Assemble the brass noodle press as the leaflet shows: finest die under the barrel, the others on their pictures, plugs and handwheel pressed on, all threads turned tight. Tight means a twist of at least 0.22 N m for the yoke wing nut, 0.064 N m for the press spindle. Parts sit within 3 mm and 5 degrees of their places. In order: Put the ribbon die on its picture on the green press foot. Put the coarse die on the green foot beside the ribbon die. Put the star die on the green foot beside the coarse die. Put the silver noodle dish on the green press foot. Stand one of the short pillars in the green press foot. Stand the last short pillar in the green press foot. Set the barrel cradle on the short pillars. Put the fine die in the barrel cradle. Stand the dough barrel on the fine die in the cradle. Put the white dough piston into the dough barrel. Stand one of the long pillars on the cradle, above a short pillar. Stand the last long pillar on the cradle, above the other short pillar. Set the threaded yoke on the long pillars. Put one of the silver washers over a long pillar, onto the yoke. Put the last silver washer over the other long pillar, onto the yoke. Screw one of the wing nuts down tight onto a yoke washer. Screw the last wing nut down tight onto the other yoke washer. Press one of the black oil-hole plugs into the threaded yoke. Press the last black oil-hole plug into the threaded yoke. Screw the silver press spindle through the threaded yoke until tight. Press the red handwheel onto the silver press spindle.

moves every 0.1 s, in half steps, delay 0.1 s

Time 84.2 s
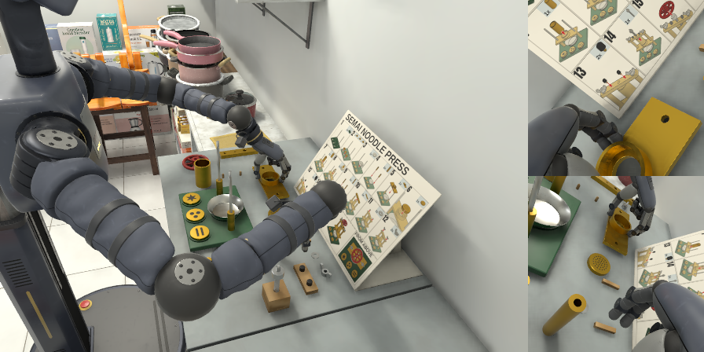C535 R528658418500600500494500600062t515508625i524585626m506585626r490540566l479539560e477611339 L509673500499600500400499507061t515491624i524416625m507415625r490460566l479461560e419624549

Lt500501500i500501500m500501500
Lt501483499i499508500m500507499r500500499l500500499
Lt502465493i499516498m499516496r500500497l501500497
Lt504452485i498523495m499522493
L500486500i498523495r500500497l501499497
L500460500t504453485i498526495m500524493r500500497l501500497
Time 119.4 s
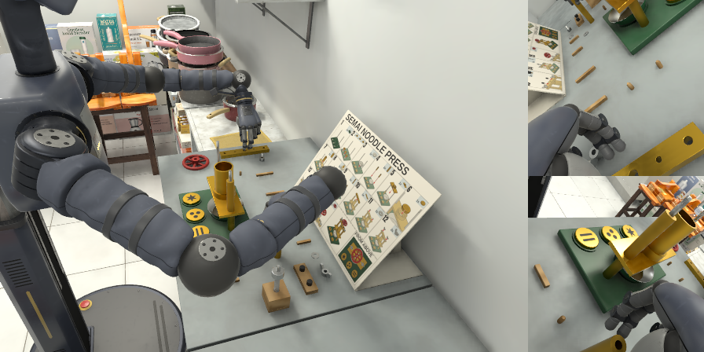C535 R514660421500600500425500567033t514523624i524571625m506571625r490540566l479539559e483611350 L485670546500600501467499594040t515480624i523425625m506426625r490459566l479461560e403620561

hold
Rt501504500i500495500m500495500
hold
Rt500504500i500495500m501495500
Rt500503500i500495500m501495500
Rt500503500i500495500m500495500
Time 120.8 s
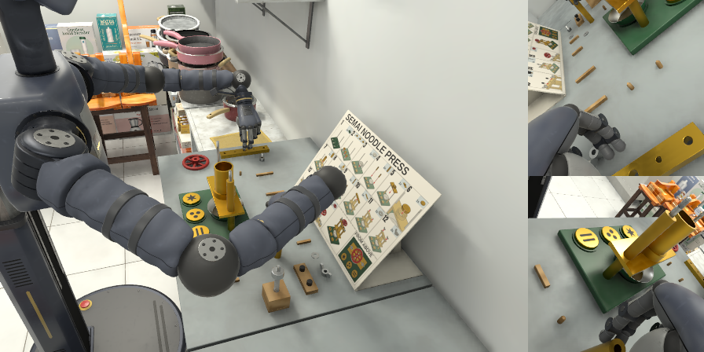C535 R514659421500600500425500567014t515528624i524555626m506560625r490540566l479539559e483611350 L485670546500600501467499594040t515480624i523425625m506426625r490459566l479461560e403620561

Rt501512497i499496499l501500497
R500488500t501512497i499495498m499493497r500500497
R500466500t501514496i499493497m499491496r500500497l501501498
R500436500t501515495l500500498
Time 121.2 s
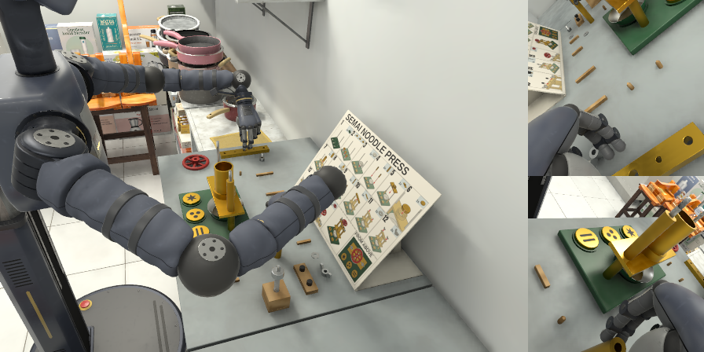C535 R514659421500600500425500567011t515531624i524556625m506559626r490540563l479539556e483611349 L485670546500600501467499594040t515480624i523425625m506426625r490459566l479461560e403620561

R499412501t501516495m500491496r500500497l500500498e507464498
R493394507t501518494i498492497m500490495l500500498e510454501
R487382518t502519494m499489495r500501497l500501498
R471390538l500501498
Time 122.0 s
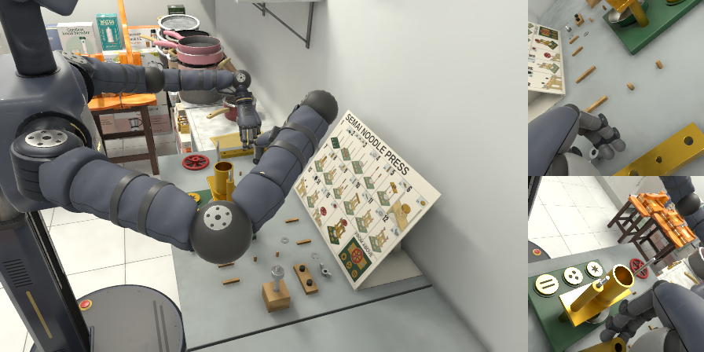C535 R506624431500600500425500567010t516532624i524556625m505558625r490541557l479540552e488597356 L485670546500600501467499594040t515480624i523425625m506426625r490459566l479461560e403620561

R423452598
R423452598
R423452598e514468583
R426454595e508464577
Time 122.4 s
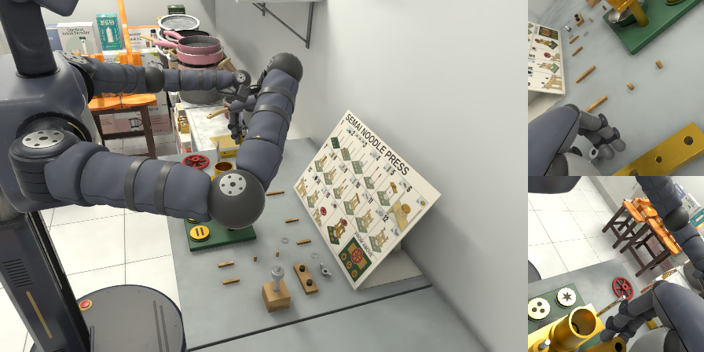C535 R487612455500600500425500567010t515532624i524556625m505558625r490542556l478542551e492592370 L485670546500600501467499594040t515480624i523425625m506426625r490459566l479461560e403620561

R430458587e504464579
R443472570
R464492546
R484508521
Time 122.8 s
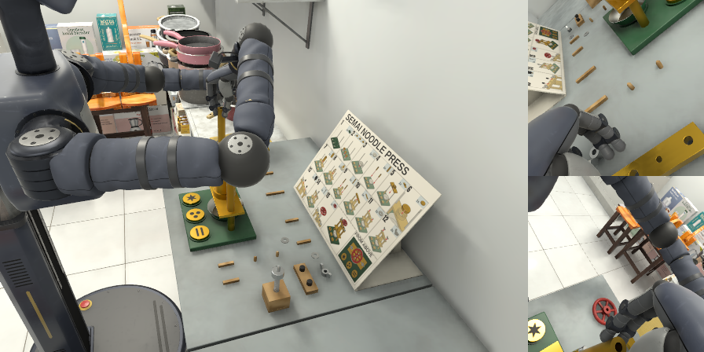C535 R473603473500600500425500566010t515532624i524556625m505558625r490542556l478542551e493585387 L485669547500600501467499594040t515480624i523425625m506426625r490459566l479461560e403619561

R496506504
hold
hold
hold
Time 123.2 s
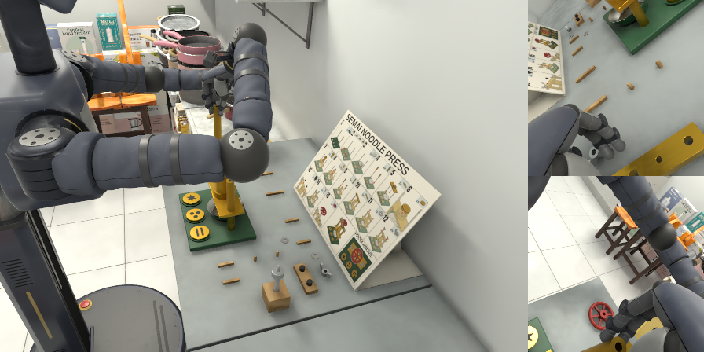C535 R471605476500600500425500567010t515532624i524556625m505558625r490542556l478542551e493586389 L485670546500600501467499594040t515480624i523425625m506426625r490459566l479461560e403619561

R497500500501500499500
R496504499504500498500t500518494m500488494r500501499
R497508497504500498500
R499510499504500498500
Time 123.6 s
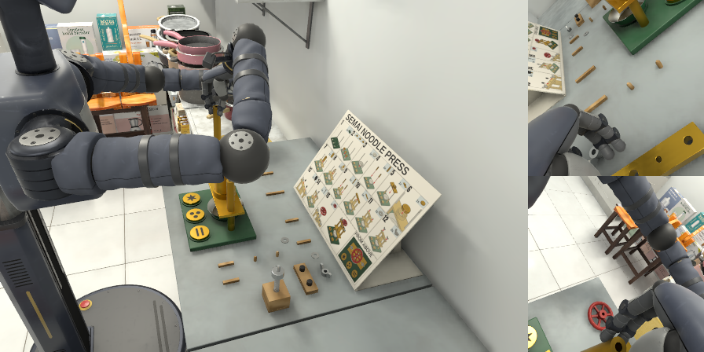C535 R470605476500600501425499567010t515532624i524556625m506558625r490542556l478542551e493586389 L485670546500600501467499594040t515480624i523425625m506426625r490459566l479461560e403619561

R499510501
R497510500
R499506499
hold
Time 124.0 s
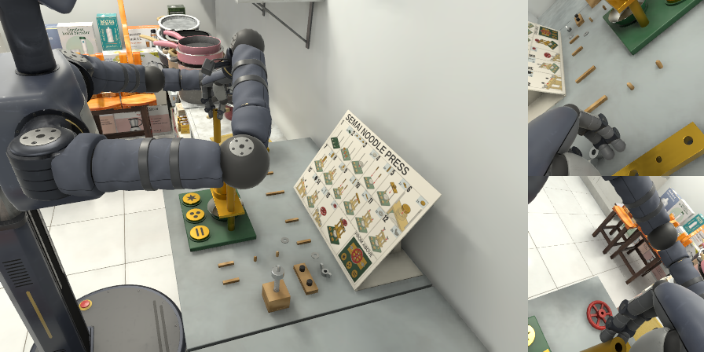C535 R470608476501600503425499567010t515532624i524556625m506558625r490543556l478542551e493588388 L485670546500600501467499594040t515480624i523425625m506426625r490459566l479461560e403619561

hold
R500500500
hold
hold
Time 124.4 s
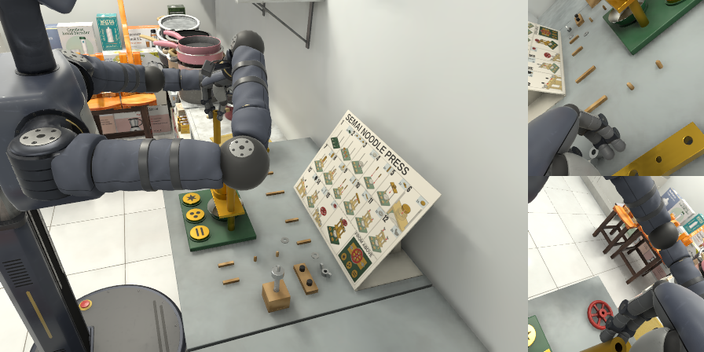C535 R470608476501600503425499567010t515532624i524556625m506558625r490543556l478542551e493588387 L485670546500600501467499594040t515480624i523425625m506426625r490459566l479461560e403619561

R499522499 L500516500
R499546499 L499534499
R501564499e500530492 L500540497
R501570499e499532486 L501532499
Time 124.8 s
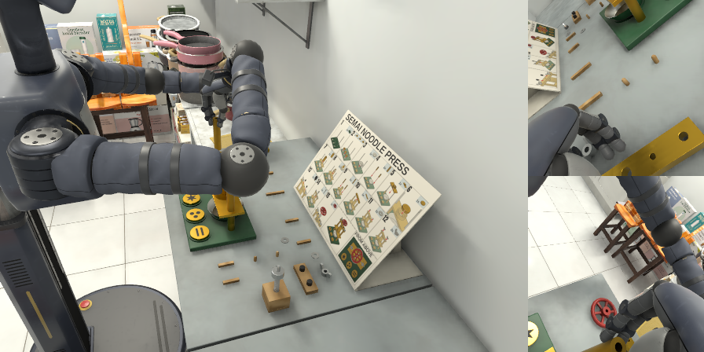C535 R470615476501600503425499567010t515532624i524555625m506558625r490543556l478542551e493591387 L485674546500600501467499594040t515480624i523425625m506426625r490459566l479461560e403621560

R500572500500500500500e498538490 L500520500
R499570499e497540495
R499564499e497532492
R500556497e497526492
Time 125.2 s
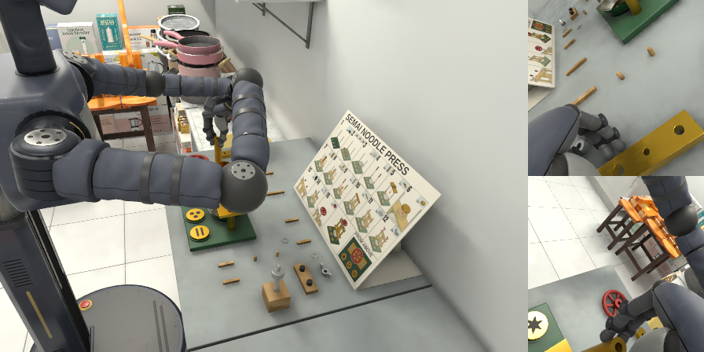C535 R470630476501600503425499566010t514532624i524555625m506559625r490543556l478542551e493599385 L485678546500600501467499594040t515480624i523425625m506426625r490459566l479461560e404623559

R501538499
R501522499
hold
R499502499
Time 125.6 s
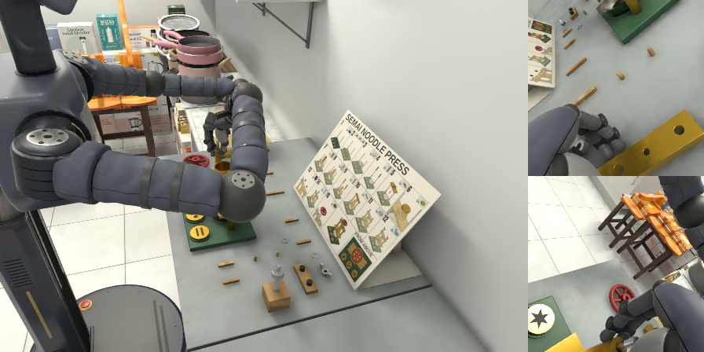C535 R470638476501600503425499566010t514532624i524555625m506559626r490543556l478542551e492603383 L485678546500600501467499594040t515480624i523425625m506426625r490459566l479461560e404623559

hold
Rt503518494m500487493 Li501501500
Rt502514496i498494498m500490495 Lt500496500i501503500m500504500
Rt501505499i499498500m500496499 Li500504500
Rt500499500i500501500m499500500 Lt500496500i500504500m500504500
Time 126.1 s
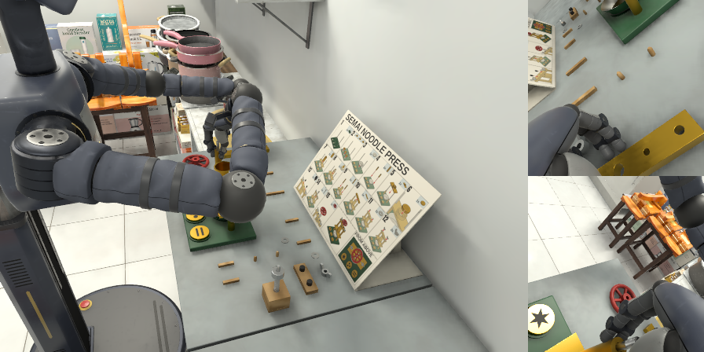C535 R470638476501600503425499566011t514532624i524556625m507559626r490543556l478542551e492604383 L485678546500600501467499594037t515479624i524427625m506428625r490459566l479461560e404623559

Rt500498500i500502500m499502500 Lt500497500i500504500m500504500
R501500499t500497499i500503499m499503499 Lt500497500i500504500m500504500
Rt500496500i500504500m500504500 Lt500497500i500504500m500504500
Rt500493500i500511500m500509499r500498504l500499504 Lt500497500i500504500m500499500
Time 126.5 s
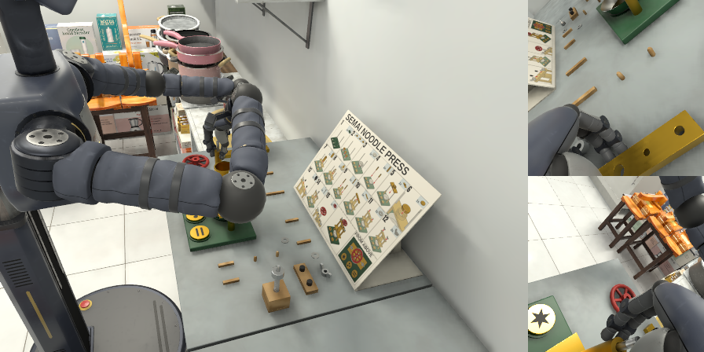C535 R470638476501600503425499566017t514529624i524558625m506563626r490543556l478542551e492604383 L485678546500600501467499594029t515475624i524431625m506432625r490459566l479461560e404623559

Rt501496500i500510500r500499503l500499503 Lt500501500i500505500
Rt501498500m500504500r500498506l501498506 Lt500493499i499503500m500504499r500500499l500500499
Ri500503500r500499504l500499503 Lt501484496i498507498m500509497r500500497l501500497
R500496500l500500503 L500498500t502477493i498510497m500511496
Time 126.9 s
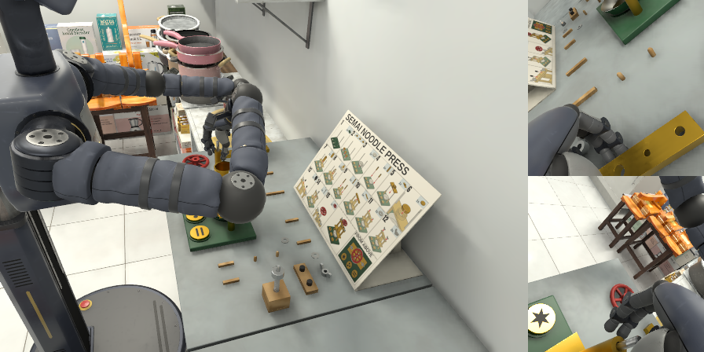C535 R470638476501600503425499567031t515524624i524569625m506570625r490541561l478540556e492604383 L485678546500600501467499594027t515474624i524432626m506432625r490459565l478461559e404623559

R500474500r500500502l500500502 L501478493500496500500r500500497l501499497
R501448499500504500500r500500502 L503452481500488500500t502478493i499511497m499511496r500500497l501500497
R512426489500512500500r500500502 L509422460500476497500l500500498
R528420474500520500500r500500502l501500501 L511402437500462497500r500500497l500500498
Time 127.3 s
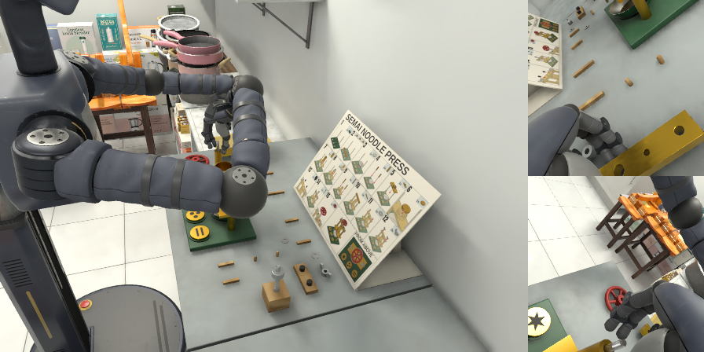C535 R471631476501600503427499568031t515524624i524570625m506570626r490540564l478540558e492601383 L486672544499600501461499592025t515473624i524433625m506433625r490460561l479461555e402622560

R555456450500532500500r500500502e497472438 L513392423500454500500e481466521
R581504431500542500500e490494410 L514392419499452501500r500499497l500499498e492462517
R595530421499546501500e482510400 L515392417497450500500
R596536423500546503500e477516409 L514394416499450499500
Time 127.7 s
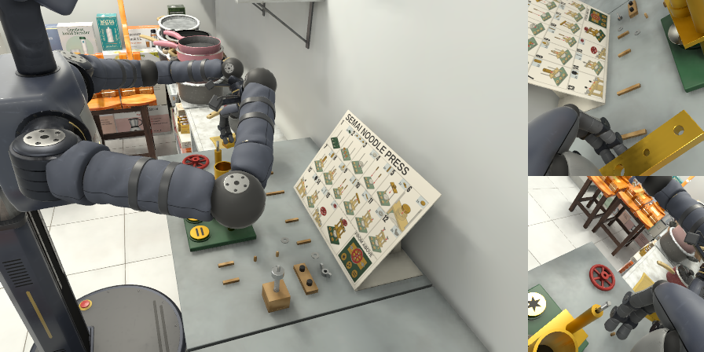C535 R484625464502600502447499585031t515524624i524570625m506570626r490540566l479540559e492596371 L489651528499600501433499575025t515473624i524433625m506433625r491459558l479460553e399615564

R594536426500546500500e474510418 L513394417499448499500r499499498l500499498
R591536426500546500500 L508400413499448501500
R592534424500546500500 L501410404499446501500
R595534424499546501500 L491424393499444499500
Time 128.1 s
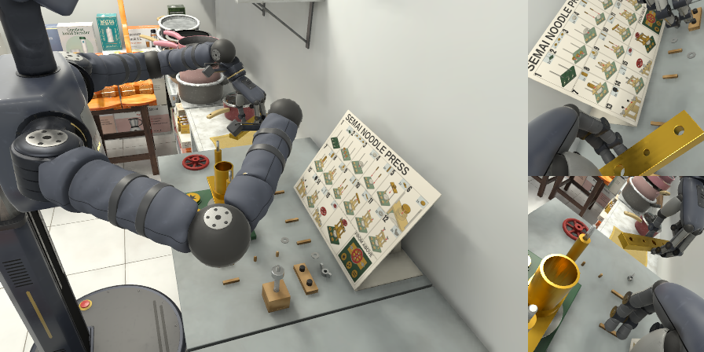C535 R505633448501600502478498598031t515524624i524570625m506570626r490540566l479540559e487599353 L491630510499600500410499544025t515473624i524433625m506433625r490458556l478459551e406607563

R595534424497546500500 L478446384499444499500
R594534426499546499500 L468468380500446500500
R594536426499546499500e480498466 L460484378499448501500
R590540427500546500500e485500475 L455492379499450501500e593464414
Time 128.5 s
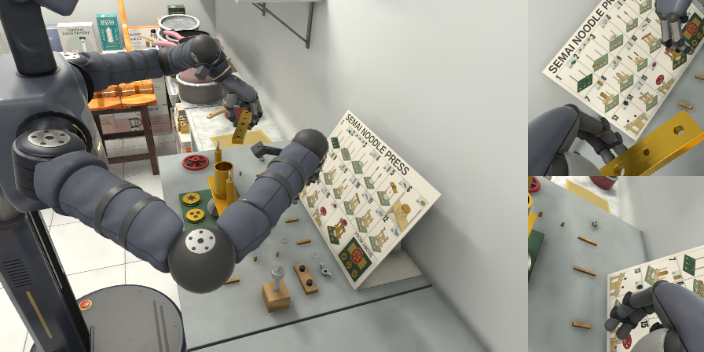C535 R526640432500600501513499599031t515524624i524570625m506570626r490540566l479540559e481601343 L486620485500600500400500506025t515473624i524433625m506433625r490458556l478459551e422601555

R571554442500542500500 L457496383500452500500e587432409
R545570462499536499500 L462498396500456500500e572414408
R520566483499524499500 L471508428500470500500e545432432
R505550497499514499500 L482516463499484501500e521462462
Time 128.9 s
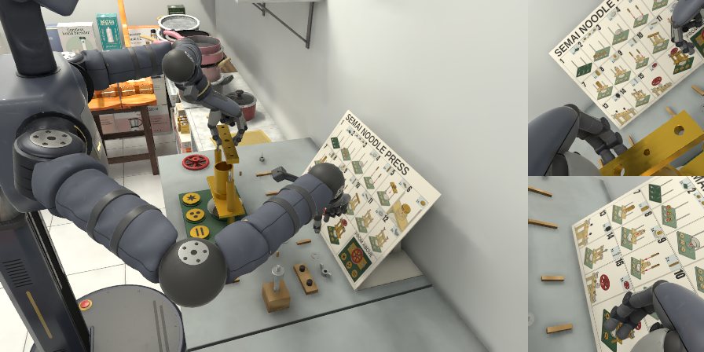C535 R539653421500600500541500591031t515524624i524570625m506570626r490540566l479540559e479603340 L478621461500600500404501473025t515473624i524433625m506433625r490458556l478459551e440589536

R499528504 L494512489499492501500e508482483
L497502500e501490496
R497500500500500500500
hold
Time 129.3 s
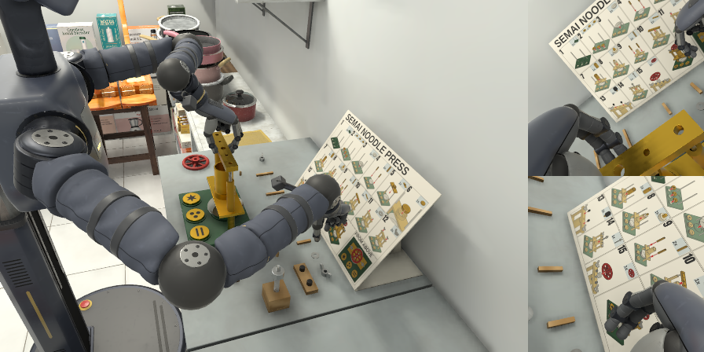C535 R539658422500600500544500590031t515524624i524570625m506570626r490540566l479540559e478605340 L476623459500600500405500468025t515473624i524433625m506433625r490458556l478459551e443583530

hold
hold
hold
R499500501
